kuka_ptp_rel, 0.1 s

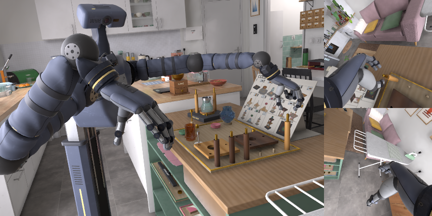R joints -19 70 61 116 81 -98 8, 374 -500 299, 0 0 -100, 100 0 0, 96, tips 15 -12 123, 21 106 124, 4 106 125, -13 107 122, -28 104 102. L joints 93 14 -93 42 79 -56 25, 779 135 195, 0 0 -100, -99 12 0, 37, tips 14 -21 124, 24 -73 125, 6 -73 125, -10 -40 66, -22 -40 59. Torso joints 675. Base. Camera 564 -992 496, -27 93 -24, 96 25 -9

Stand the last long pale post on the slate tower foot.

R: PTP_REL {A1 0.00, A2 0.05, A3 -0.03, A4 0.01, A5 0.01, A6 0.02, A7 0.05}
L: PTP_REL {A1 -0.51, A2 0.41, A3 0.08, A4 0.59, A5 -0.27, A6 0.95, A7 -0.09}
L: GRIP(36.8)
